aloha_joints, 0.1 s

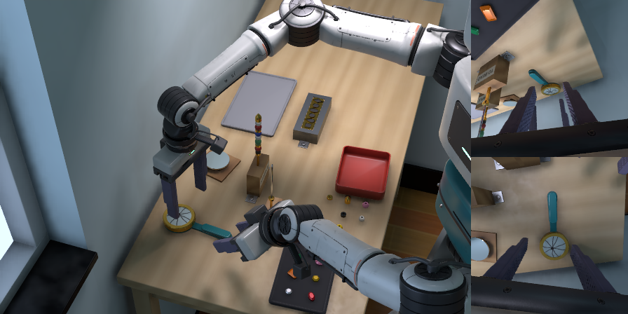R joints 96 41 -112 66 -78 76 -105, 571 -337 75, 0 0 -100, 80 61 0, 82. L joints 97 1 -115 82 -101 27 -149, 518 -189 101, 31 -60 -74, 89 46 0, 52. Torso joints 378. Base. Camera 767 704 1279, -20 -67 -72, -95 30 -2
[1.687, 0.019, -2.014, 1.433, -1.759, 0.466, -2.606, 0.41, 1.680, 0.719, -1.952, 1.154, -1.365, 1.327, -1.827, 0.64, 0.378, 0.000, 0.000, 0.000]

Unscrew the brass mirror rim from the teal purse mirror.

[1.688, 0.019, -2.013, 1.432, -1.758, 0.467, -2.607, 0.41, 1.622, 0.666, -1.943, 1.042, -1.358, 1.302, -1.895, 0.64, 0.378, 0.000, 0.000, 0.000]
